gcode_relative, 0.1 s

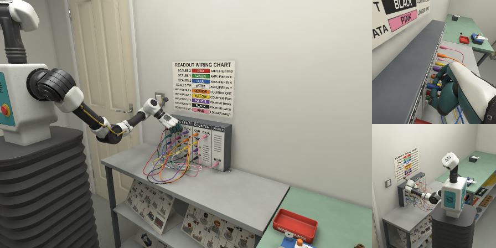R 594 -375 180, 46 -14 -88, -28 -96 0, 2, tips 16 35 106, 19 58 109, 6 45 63, -10 43 56, -22 42 51. Base. Camera -534 -979 595, 86 42 -28, 43 -90 -2

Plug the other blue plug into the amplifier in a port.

G91 G1 X-0.5 Y0.1 Z1.8 A0.0 B0.0 C0.0 S8.5
M100 (thumb) 0.2 -3.7 0.7
M100 (index) -0.2 4.5 -0.2
M100 (middle) 0.0 -0.5 1.3
M100 (ring) 0.0 -0.6 1.0
